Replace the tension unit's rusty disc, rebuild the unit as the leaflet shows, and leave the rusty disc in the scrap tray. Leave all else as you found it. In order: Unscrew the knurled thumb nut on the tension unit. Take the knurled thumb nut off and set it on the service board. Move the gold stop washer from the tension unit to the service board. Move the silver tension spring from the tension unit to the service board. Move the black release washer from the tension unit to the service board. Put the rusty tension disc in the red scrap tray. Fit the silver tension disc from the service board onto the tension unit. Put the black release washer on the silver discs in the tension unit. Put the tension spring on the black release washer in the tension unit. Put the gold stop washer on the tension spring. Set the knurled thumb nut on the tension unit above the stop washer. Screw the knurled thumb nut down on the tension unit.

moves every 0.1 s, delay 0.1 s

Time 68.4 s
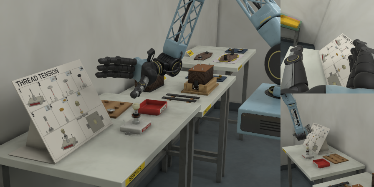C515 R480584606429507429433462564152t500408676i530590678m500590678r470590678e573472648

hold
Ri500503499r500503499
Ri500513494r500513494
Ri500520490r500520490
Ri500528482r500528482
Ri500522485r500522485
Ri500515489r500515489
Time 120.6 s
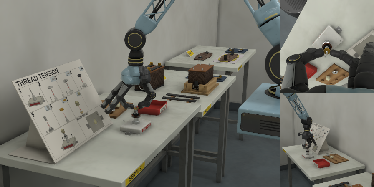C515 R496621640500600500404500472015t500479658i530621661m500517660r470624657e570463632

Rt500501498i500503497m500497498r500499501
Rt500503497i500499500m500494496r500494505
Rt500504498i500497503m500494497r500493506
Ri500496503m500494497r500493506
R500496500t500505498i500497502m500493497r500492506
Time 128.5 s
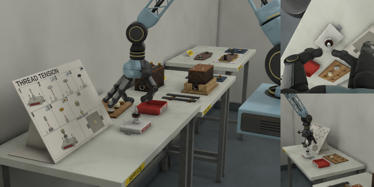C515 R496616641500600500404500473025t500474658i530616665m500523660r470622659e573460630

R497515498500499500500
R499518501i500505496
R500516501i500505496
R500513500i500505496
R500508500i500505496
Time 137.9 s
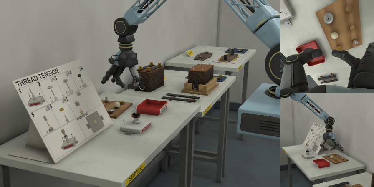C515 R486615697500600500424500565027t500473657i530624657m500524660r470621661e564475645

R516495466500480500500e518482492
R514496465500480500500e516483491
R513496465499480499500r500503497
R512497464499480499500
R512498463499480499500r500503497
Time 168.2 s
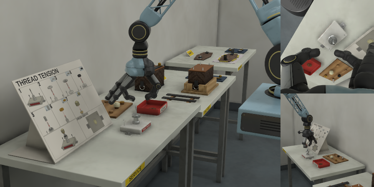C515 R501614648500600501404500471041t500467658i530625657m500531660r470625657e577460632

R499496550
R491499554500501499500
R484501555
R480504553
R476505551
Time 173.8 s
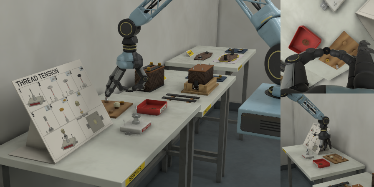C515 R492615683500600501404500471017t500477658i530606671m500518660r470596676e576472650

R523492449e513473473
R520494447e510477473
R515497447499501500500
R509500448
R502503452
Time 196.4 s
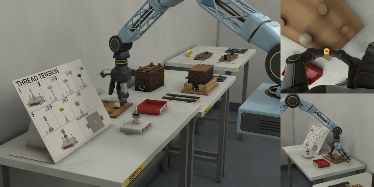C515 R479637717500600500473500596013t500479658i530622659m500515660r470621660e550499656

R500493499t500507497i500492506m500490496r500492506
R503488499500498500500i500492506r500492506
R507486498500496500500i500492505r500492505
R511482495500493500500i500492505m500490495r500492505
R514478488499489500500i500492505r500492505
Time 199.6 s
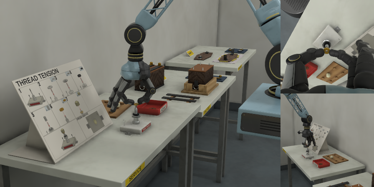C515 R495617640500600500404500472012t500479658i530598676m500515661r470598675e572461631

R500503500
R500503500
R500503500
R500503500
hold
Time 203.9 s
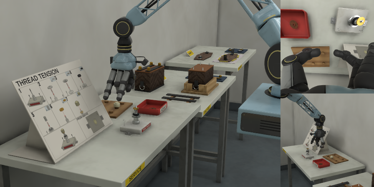C515 R483613673500600499469500405038t500468658i530624657m500529661r470622659e577477656

R485512542500459500500
R485515542500460500500e499540531
R487518538501465500500e498539527
R489519533501471500500
R491519524501477501500
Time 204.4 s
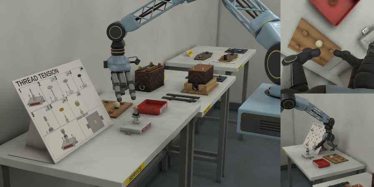C515 R475621695501600500540499408038t500468658i530624657m500529661r470622659e576500674

R493519517500483501500
R496516509500489500500
R498512504501493500500
R499507501
hold
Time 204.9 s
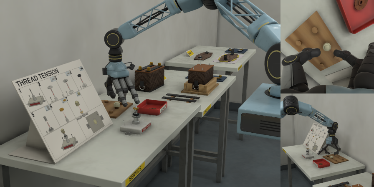C515 R473629700500600500557500418038t500468658i530624657m500529661r470622659e574508678

hold
R500499499
hold
hold
R500503500
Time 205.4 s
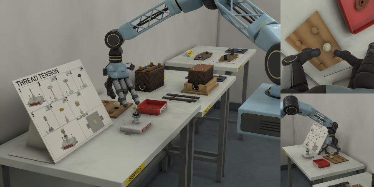C515 R473629700500600500557500418038t500468658i530624657m500529661r470622659e574508678

R501508500
R501512500500499500500
R500514500
R500513500
R500511500
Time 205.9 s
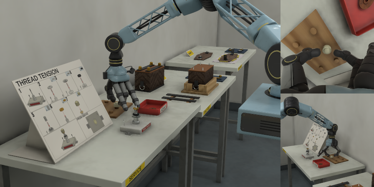C515 R473634700500600500557500418038t500468658i530624657m500529661r470622659e573510679

R500508500
R500505500
R500503500
hold
hold
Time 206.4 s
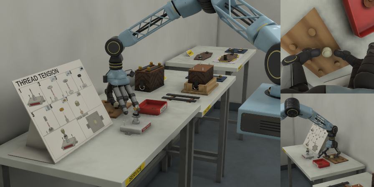C515 R473637700500600500557500418038t500468658i530624657m500529661r470622659e572512679

hold
Rt500504500m500496500r500503498
Rt500506500m500494500
hold
Rm500494500
Rt500503500m500494500
Rt500498499m500499499
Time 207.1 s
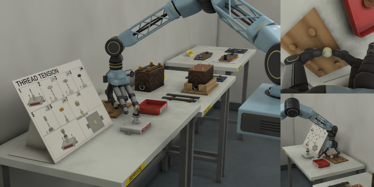C515 R473637700500600500557500418027t500473658i530624657m500523661r470624657e572512679

Rt500501498i500498502m500496497r500498502
Rt500504497i500493506m500492495r500493506
Rt500506497m500489495
Ri500492506m500491496r500492506
R500497500t500507497i500492506m500490496r500492506
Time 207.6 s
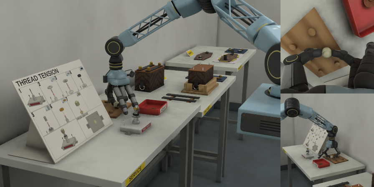C515 R473637700500600500557500418024t500473657i530620661m500520659r470620661e572512679

R500494500i500492506r500492506
R501489499i500492505m500490496r500492505
R503486499t500507498i500492505r500492505
R507481495500498500500i500492505m500489496r500492505
R511477489499497500500i500492505r500492505e515483498
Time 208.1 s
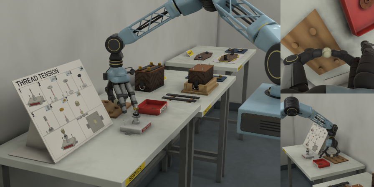C515 R474632700500600500558500418023t500474657i530607670m500520659r470607670e574507678

R514473479499496500500i500492504r500492505e518476495
R517473469500494500500e519471491
R519474460500492500500
R521477453499492499500i500496502
R522481449499491499500
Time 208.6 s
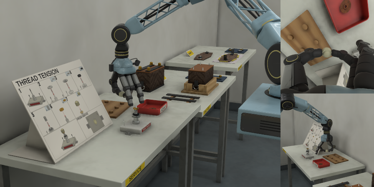C515 R482619685499600501566501425023t500474657i530598675m500520660r470598675e584492673

R520485446499491499500
R519487445499490500500e513475485
R518490445499491500500e510479486
R517495448499492500500
R513499452499493499500
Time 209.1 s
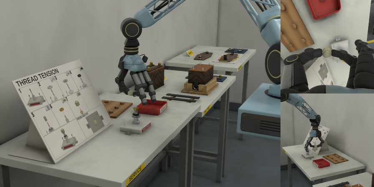C515 R493613658499600501577501436023t500474657i530595677m500520660r470598676e589479664

R509502460499494499500
R505505468499496499500
R502507477499498500500
R499508486499498500500
R498507494
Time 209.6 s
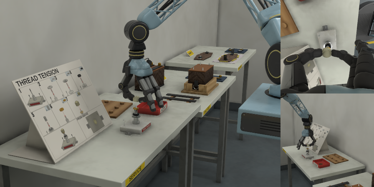C515 R496615641500600500582500442023t500474657i530594677m500520660r470598676e586476660

hold
hold
hold
hold
R501501500
hold
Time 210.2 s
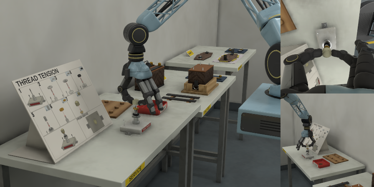C515 R496616640500600500582500443023t500474657i530594677m500520660r470598676e586477661

R501503500
R500503500
R500504500
R500503500
hold
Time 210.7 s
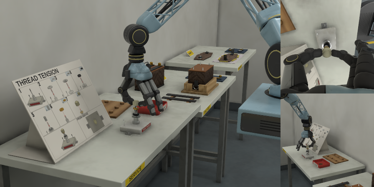C515 R496617640500600500582500443023t500474657i530594677m500520660r470598676e585477661

R500501500
R500501500
hold
hold
hold
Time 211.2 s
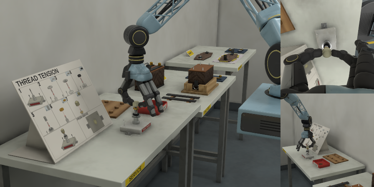C515 R496618640500600500582500443023t500474657i530594677m500520660r470598676e585478661

hold
R500501500500501500500
R500502500
R500502499
R500502499t500506498m500488494
R500501500500502500500
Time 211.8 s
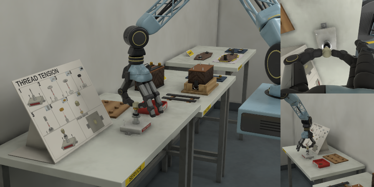C515 R496619640500600500582500442023t500474657i530594677m500520660r470598676e584478661

R500501500500509500500
R500500500501517500500
R500500499501531500500
R500500499500543501500e492486481
R500500499500549501500
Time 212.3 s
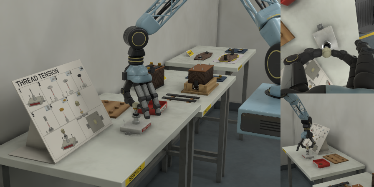C515 R496619640500600500552500414023t500474658i530594677m500520660r470598676e582474655

R500500499500550501500
R499499499501551500500
R500499499501552500500
R499500499500552500500e489489477
R500500500500552501500
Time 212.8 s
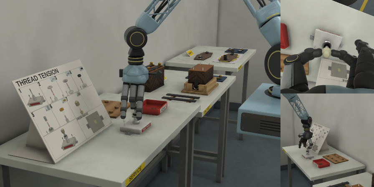C515 R496619640500600500473500404023t500474658i530594677m500520660r470598676e577468645

R500500500500552501500
R500499500501552500500
R499500500500553500500
R500500500500554500500
R500500500500555501500e489494479
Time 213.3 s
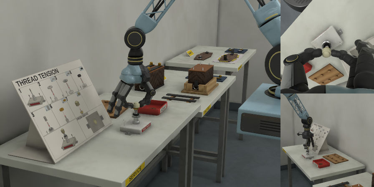C515 R496620640500600500404500473023t500474658i530594677m500520660r470598676e570463631

R500500500501555500500
R500500500501555500500
R500500500501555500500
R500500501500555501500
R500500500500555501500
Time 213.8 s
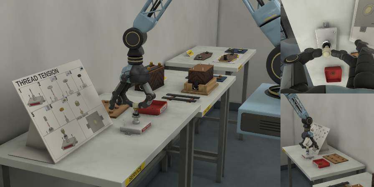C515 R496620641500600500418500557023t500474658i530594677m500520660r470598676e565460622

R501500500500555500500
R500500500501555500500e490499481
R500500500501555500500
R501500500501555500500
R501500500500554500500
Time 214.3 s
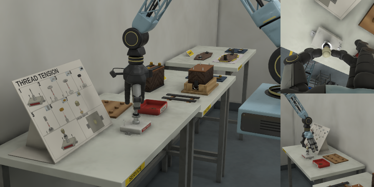C515 R496620641500600500512500599023t500474658i530594677m500520660r470598676e559459609

R500500500500554500500
R500500500500555500500
R500500500501555500500
R500500499501551500500
R500500500501539500500
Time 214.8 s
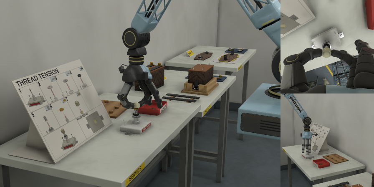C515 R497620641500600500583500555023t500474658i530594677m500520660r470598676e555460601

R500500500500526500500
R500500500500512500500
hold
hold
Rt500504498m500493497
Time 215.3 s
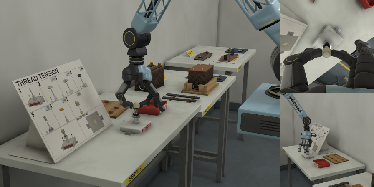C515 R497620641500600500597500526023t500474658i530594677m500520660r470598676e553460595

R499499500t500501500m500499500
Rt500499500m500501500
R499499500500498500500
R500499500500492500500t500498500m500500499
R500499500500482500500m500500499
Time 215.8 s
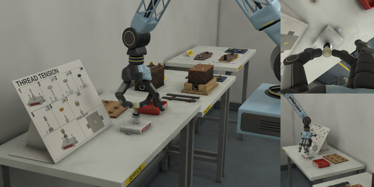C515 R496620641500600500596500528026t500473658i530594677m500523661r470598676e553460595

R500500500500467499500t500496500m500503499
R500500501500453499500t500496500i500514493m500506499r500512493
R500500501500446500500t500498500i500519490m500506500r500515491
R500500501499445500500i500517490m500504500r500515490e513498525
R500500500499445500500i500512491m500501500r500513490
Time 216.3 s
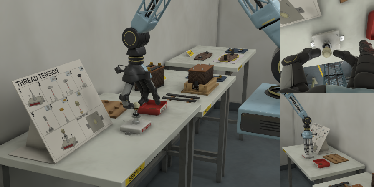C515 R496620641500600500554500584035t500470658i530609670m500528660r470609669e556459602

R500500500500445500500i500509493r500512490
R500500500500445500500i500511491r500510492
R500499499500445499500
R500500500499445499500r500503497e511502524
R499500500499445500500
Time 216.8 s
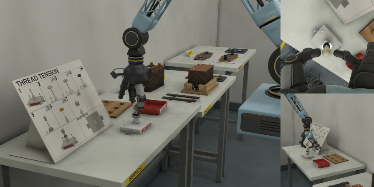C515 R496620641500600501460500592036t500470658i530623659m500529660r470624658e561459613

R500500500499446500500i500501499r500501499
R500500499500446500500i500501499
R500500499500445499500
R500500500500445499500e512505525
R500500500499445499500
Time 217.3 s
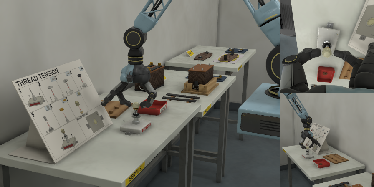C515 R496619640500600501400500509036t500470658i530624657m500529660r470625656e568461626

R500500500499446500500
R500499499499446500500
R500500499499447500500
R501500500500448499500
R501500500500448499500
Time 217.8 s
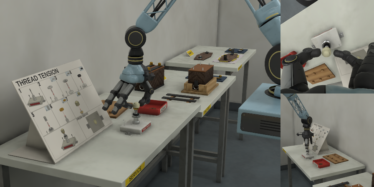C515 R496619640500600500435500424036t500470658i530624657m500529660r470625656e574465638

R500500499500448500500e512512526
R501501500499448500500
R501501501499448499500
R501500500500448499500
R500500499500449500500
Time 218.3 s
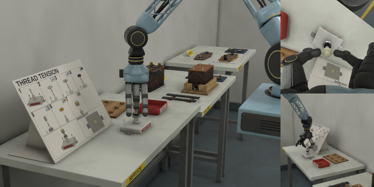C515 R496619640500600500522500403036t500470658i530624657m500529660r470625656e580471651

R501500500499449500500e512517525
R501501501499454499500
R499501501500464499500
R499500499500477500500
R500500499500489500500
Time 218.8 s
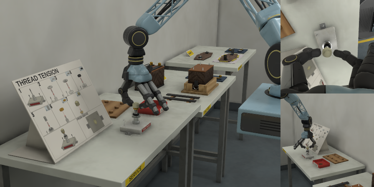C515 R496619640500600500581500441036t500470658i530624657m500529660r470625656e584478660

hold
hold
hold
R500500500500501500500t500503500m500497500
Rt500505500m500495500e502502503
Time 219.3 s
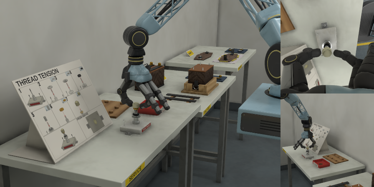C515 R496619640500600500582500443035t500470658i530624657m500528660r470625656e584478661

R500500500500501500500
Rm500496500
R500500500500501500500t500498500m500496500
R500500499500502500500m500496501
R501500500500509500500t500499500m500500501
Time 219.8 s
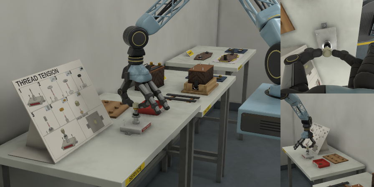C515 R496619640500600500581500441027t500472658i530624657m500523660r470625656e584478661

R500500500500517500500t500503499i500498502m500496498r500498502
R499499500500531501500t500506498i500493506m500492496r500495505
R499499499500543501500t500507497m500490495r500493506
R500499499501549501500i500492506m500490495r500492506
R499499500501550500500t500507497i500492506m500489495r500492506
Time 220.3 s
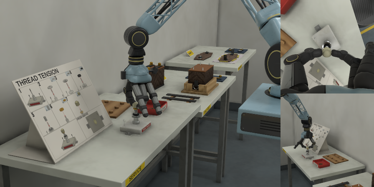C515 R496619640500600500535500406023t500474657i530618663m500521659r470618663e581472653

R499498500500550500500i500492506r500492506
R500499500500551500500t500508497i500492505r500492505
R500499500500552501500i500492505r500492505e490488478
R500499500501553500500t500507497i500492505r500492505
R500499500500553500500i500492505r500492505
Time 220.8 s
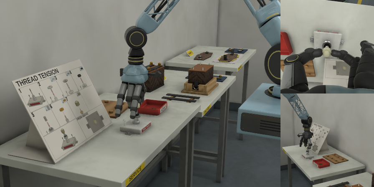C515 R496619640500600500456500410023t500475658i530607670m500521660r470608669e576467643

R500499500500552500500i500492505r500492505
R500499500501552501500i500494503r500493504
R500499500501553500500
R500499500501555500500
R500499500500555501500i500498501e491495479
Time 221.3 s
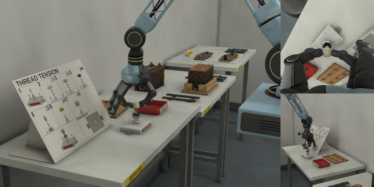C515 R496620640500600500400500493023t500475658i530597675m500521660r470598675e569462628

R500499500500555501500
R500499500500555500500
R500499500501555500500
R500499500501555500500
R501499500500555500500
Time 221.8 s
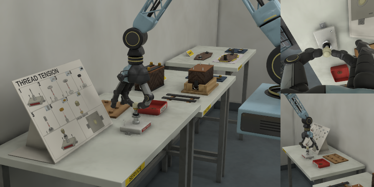C515 R496620641500600500431500572023t500475658i530596676m500521660r470598676e565460619

R500500500500555500500
R501500500501555500500
R500499500501555500500e491499481
R500499500501555501500
R500500500500555501500
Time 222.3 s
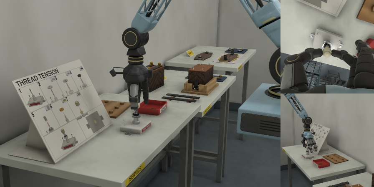C515 R496620641500600500531500595023t500475658i530596676m500521660r470598676e558459607

R500500500500554500500
R500500500500554500500
R500499499500550500500
R500499499500540500500
R500500500500526500500
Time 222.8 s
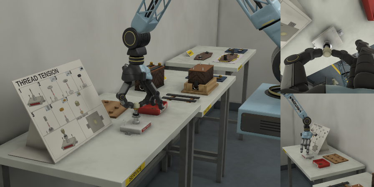C515 R497620641500600499593501536023t500475658i530596676m500521660r470598676e553460597

R500500500501512500500
hold
R500499500500500499500
hold
hold
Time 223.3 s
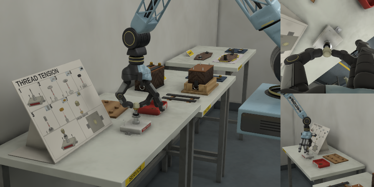C515 R497620641500600500597500526023t500475658i530596676m500521660r470598676e553460595

Rt500506497m500490495r500499500
R500500500500499500500t500502499m500496498
Rt500499500m500500501r500501500
R500499500500498500500m500501500r500501500
R500500500500492500500t500499500
R500500500500483500500t500499500m500501499
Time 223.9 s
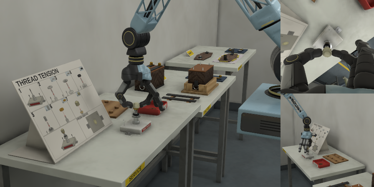C515 R496620641500600500595500530026t500474658i530596676m500523661r470598676e553460596

R500500500500467500500t500497500m500502500
R500500501500453500500t500494500i500507497m500505499r500506497
R500500501500446500500t500495500i500516491m500506499r500514491
R500500501500445500500t500498500i500517490m500504500r500520487e513498525
R500499500499445499500i500514491m500501500r500518487
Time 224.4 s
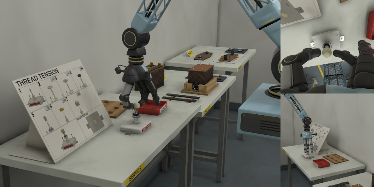C515 R496620641500600500546500589036t500469658i530609669m500529660r470609669e557459604

R500499500499445499500i500512491r500514490
R499500500499445500500i500509493m500499500r500508493
R500500500500445500500r500505496
R500500500500445500500i500505496
R500500500499445500500i500504496
